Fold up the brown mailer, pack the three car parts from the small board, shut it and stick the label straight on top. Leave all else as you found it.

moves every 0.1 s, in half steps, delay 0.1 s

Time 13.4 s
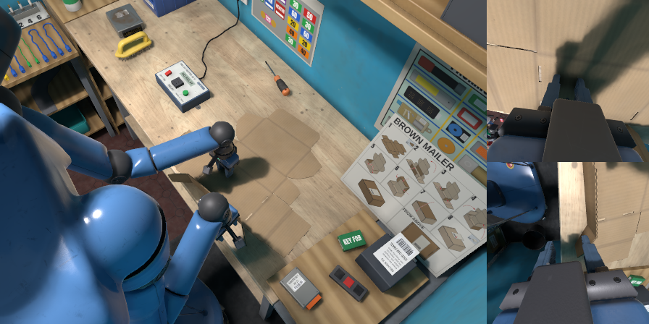C559 R488778350511598514565482574050e444737274 L485795414500600500572500431030e411733384

R511580486513500486500
R516572491512500488500
R540544492
R564518493502500498504
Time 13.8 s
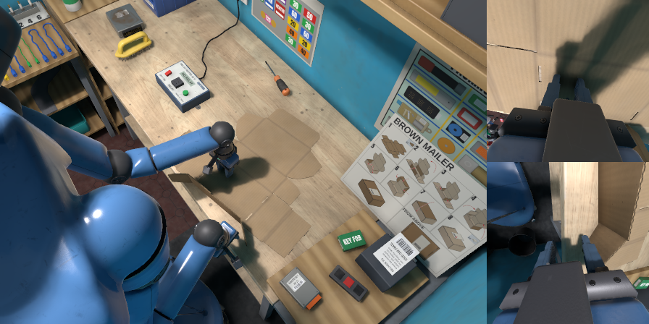C559 R493792347519596522563471572050e437734269 L485795414500600500572500431030e411733384

R574504511
R567502531498500502510
R550496550494500504500
R532492561490502508500
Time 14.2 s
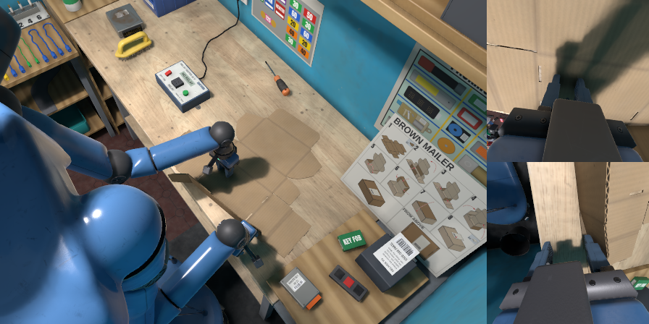C559 R505793351518596521564472572060e439738279 L485795414500600500572500431030e411733384

R507484566485502513500
R485478565481500517495
R470474563479498519500
R458474556479500519476
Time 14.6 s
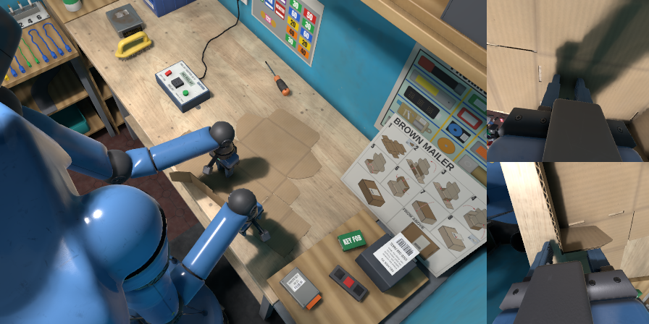C559 R505789365508599509566488574060e453741293 L485795414500600500572500431030e411733384

R454482548485500513500
R454490538494500506476
R461496523498500502500
R471500513500500502490
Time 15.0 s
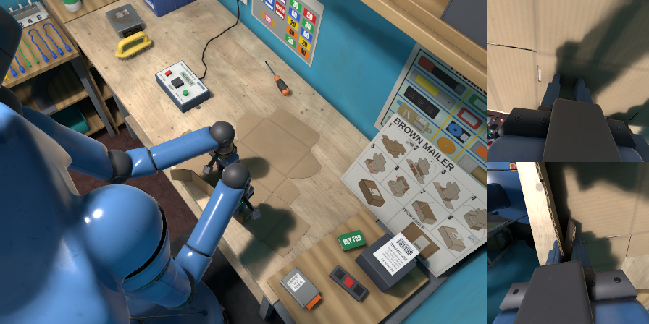C559 R495785374501600500566500575018e460742304 L485795415500600500572500431030e411733384

R484502505500500502483
R492502502
L500514500500498500500
hold
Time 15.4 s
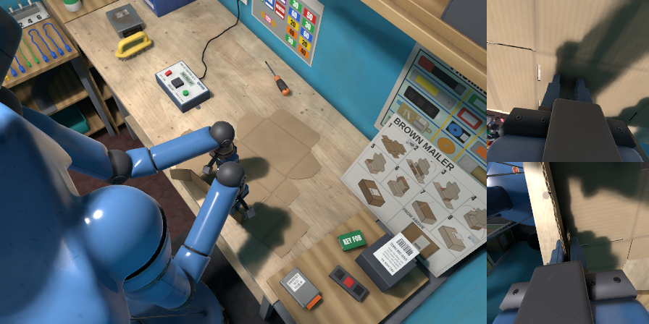C559 R493785374500600500567500574014e460742303 L485795415500600500572500431029e411733384

hold
R496500506500498502510
R494496510500500502524
R498490510
R506482508502498500540
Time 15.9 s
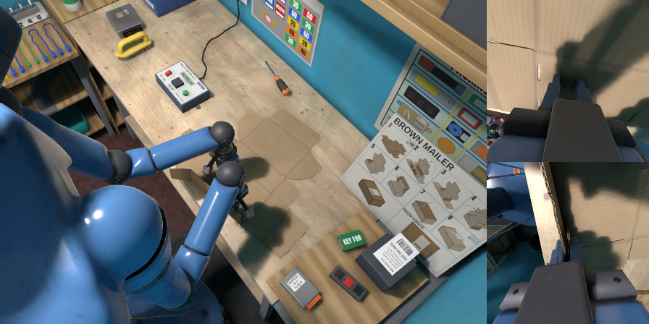C559 R492784374500600499568501573014e460742304 L485795415500600500572500431029e411733384

R518466505506498498540
R528458495508498496540
R541450484514498493531
R549448476516504491500
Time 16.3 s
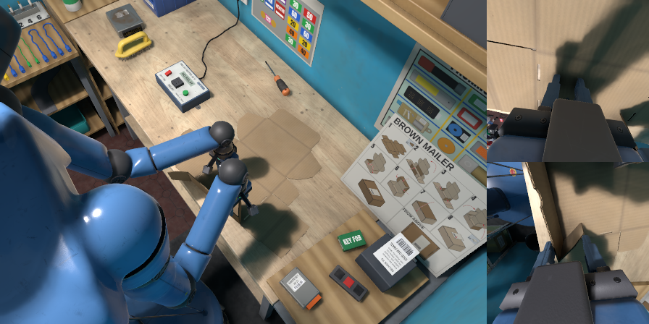C559 R498775373503600506567493574054e460742303 L485795415500600500573500431030e411733384

R555466484512526496500 L498514500
R558490496506546504500
R560502504504556508500
R558502506504558508500
